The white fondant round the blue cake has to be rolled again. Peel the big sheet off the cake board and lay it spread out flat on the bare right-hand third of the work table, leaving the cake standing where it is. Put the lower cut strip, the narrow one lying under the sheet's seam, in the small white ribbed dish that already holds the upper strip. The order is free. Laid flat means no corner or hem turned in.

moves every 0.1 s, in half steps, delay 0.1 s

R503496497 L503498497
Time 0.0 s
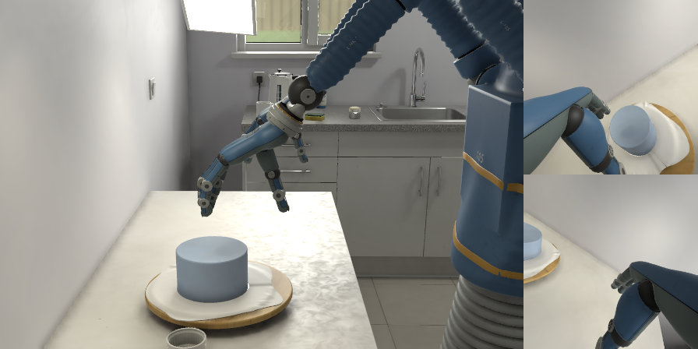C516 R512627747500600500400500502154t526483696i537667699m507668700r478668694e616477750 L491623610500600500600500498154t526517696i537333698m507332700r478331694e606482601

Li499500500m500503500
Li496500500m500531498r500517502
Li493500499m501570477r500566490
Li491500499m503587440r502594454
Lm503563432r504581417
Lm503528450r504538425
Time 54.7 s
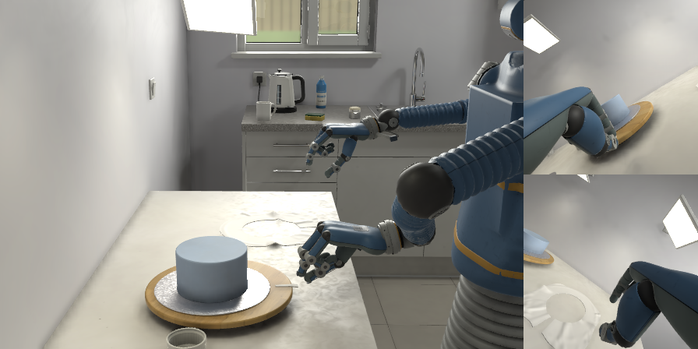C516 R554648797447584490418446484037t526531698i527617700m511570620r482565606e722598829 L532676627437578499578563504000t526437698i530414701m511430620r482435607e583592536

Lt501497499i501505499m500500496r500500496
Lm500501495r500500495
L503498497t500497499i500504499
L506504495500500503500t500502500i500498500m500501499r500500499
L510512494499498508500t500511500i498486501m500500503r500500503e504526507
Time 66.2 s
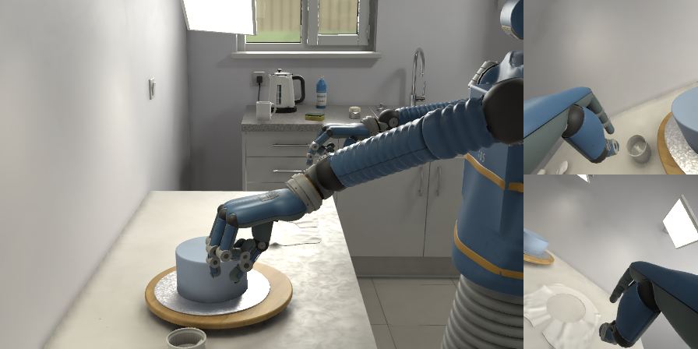C516 R554648797447584490418446484037t526531698i527617700m511570620r482565606e722597829 L484642557466593490589536528005t526447698i529402700m511430620r482435607e609546500

hold
L503496497
hold
hold
hold
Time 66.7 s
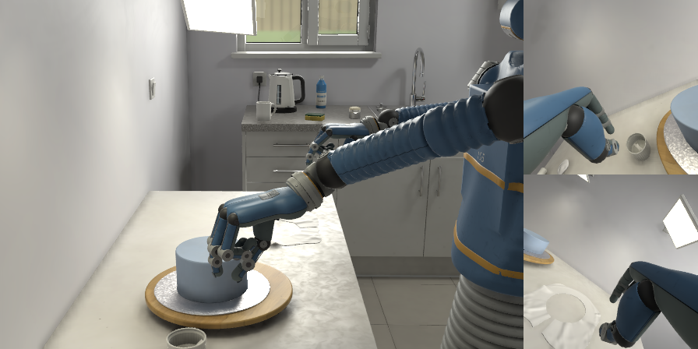C516 R554648797447584490418446484037t526531698i527617700m511570620r482565606e722597829 L484642557467594490590534528005t526447698i529402700m511430620r482435607e609546500

L503498497
hold
hold
L503496497
hold
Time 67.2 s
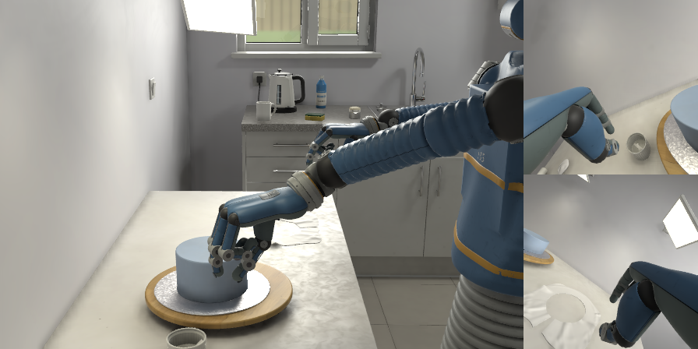C516 R554648797447584490418446484037t526531698i527617700m511570620r482565606e722597829 L484642556467594490590534528005t526447698i529402700m511430620r482435607e609546500

hold
hold
hold
hold
hold
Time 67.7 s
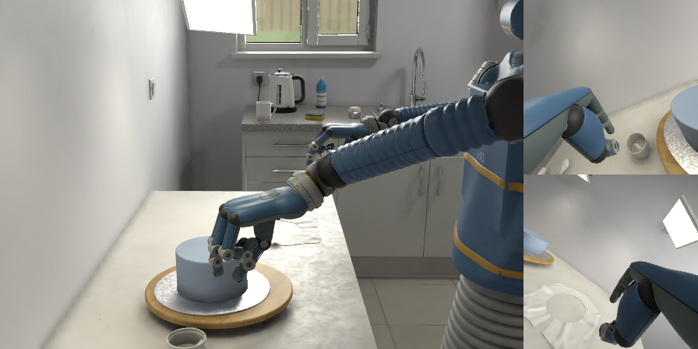C516 R554648797447584490418446484037t526531698i527617700m511570620r482565606e722597829 L484642556467594490590534528005t526447698i529402700m511430620r482435607e609546500

done
